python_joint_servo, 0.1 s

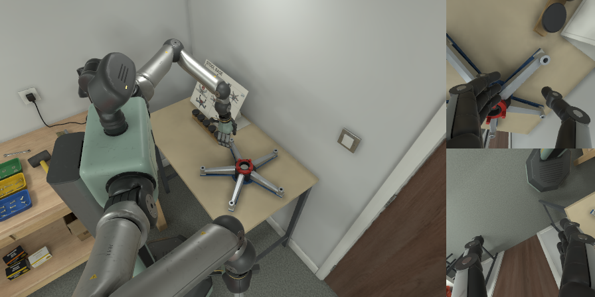R joints 15 122 -12 140 -69 24 52, 308 -411 327, 0 0 -100, 10 100 0, 126, tips 0 -75 145, 23 74 147, 0 74 147, -23 74 147. L joints 103 60 -124 115 -62 -12 7, 483 330 139, 16 2 -99, 69 71 13, 70, tips 0 46 145, 23 -42 146, 0 -42 147, -23 -42 147. Torso joints 878. Base. Camera 226 -628 1165, 15 65 -74, 97 -23 -1
right.servo_j([0.268, 2.130, -0.207, 2.445, -1.196, 0.411, 0.916])
right.gripper.move(0.126)
right.move_thumb(0.000, -0.075, 0.145)
right.move_index(0.023, 0.074, 0.147)
right.move_middle(0.000, 0.074, 0.147)
right.move_ring(-0.023, 0.074, 0.147)
left.servo_j([1.797, 1.047, -2.164, 2.007, -1.075, -0.202, 0.127])
left.gripper.move(0.070)
left.move_thumb(0.000, 0.046, 0.145)
left.move_index(0.023, -0.042, 0.146)
left.move_middle(0.000, -0.042, 0.147)
left.move_ring(-0.023, -0.042, 0.147)
torso.move(0.878)
base.move(0.000, 0.000, 0.000)

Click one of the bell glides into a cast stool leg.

right.servo_j([0.266, 2.130, -0.205, 2.444, -1.196, 0.411, 0.917])
left.servo_j([1.767, 1.199, -2.116, 1.982, -1.097, -0.183, 0.085])
left.gripper.move(0.069)
left.move_thumb(0.000, 0.048, 0.145)
left.move_index(0.023, -0.041, 0.146)
left.move_middle(0.000, -0.041, 0.147)
left.move_ring(-0.023, -0.041, 0.147)
